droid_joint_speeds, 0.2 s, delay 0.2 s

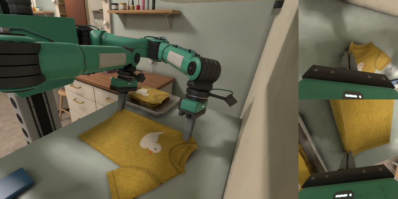R joints 93 -5 -97 93 -86 98 -80, 446 117 38, 1 -26 -97, -4 -96 26, 3. L joints 86 23 -86 65 96 -80 38, 741 104 41, 1 -26 -97, -5 -97 25, 4. Torso joints 590. Base. Camera 852 -297 360, -49 75 -44, 83 56 3

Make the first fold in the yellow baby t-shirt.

[-0.04, -0.12, -0.05, -0.14, -0.03, 0.00, -0.01, 0.98, -0.06, 0.06, 0.02, 0.00, 0.00, 0.03, -0.07, 0.99, 0.000, 0.000, 0.000, 0.00]
